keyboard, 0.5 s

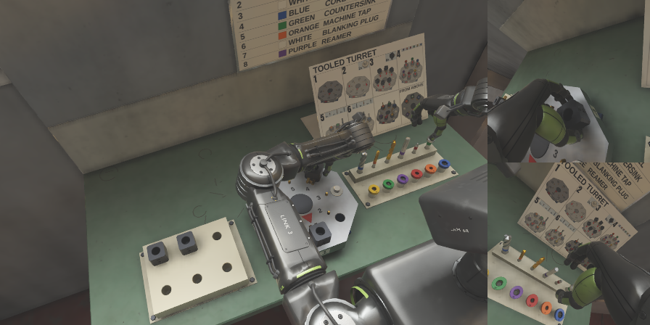R 443 729 669, 0 100 0, -35 0 94, 48, tips 15 15 124, 24 78 125, 6 78 125, -10 40 66, -22 39 59. L 134 831 628, -1 100 0, 90 0 -44, 54, tips 16 -11 125, 24 -80 126, 6 -80 126, -10 -42 57, -22 -41 52. Base. Camera 929, -7 78 63, 100 10 0

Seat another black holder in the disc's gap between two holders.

L> a12 r45 s6 q1 z6 thumb 0 -5 1 index 0 1 1 middle 0 2 1 ring 0 1 5 little 0 1 3
